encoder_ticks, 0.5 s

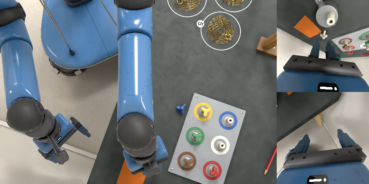R joints 3 11 107 6 -92 156, 582 -216 804, 44 8 -89, 36 -93 9, 94. L joints -25 44 63 -11 -79 22, 729 -36 857, 50 -2 -87, 4 100 0, 24. Torso joints 569. Camera 606 -24 1608, -10 6 -99, 43 90 1
2077,2177,3267,2114,997,3828,94,1767,2545,2763,1921,1153,2300,24,569

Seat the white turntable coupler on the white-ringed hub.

2077,2177,3267,2115,997,3828,94,1768,2544,2706,1919,1210,2311,24,569
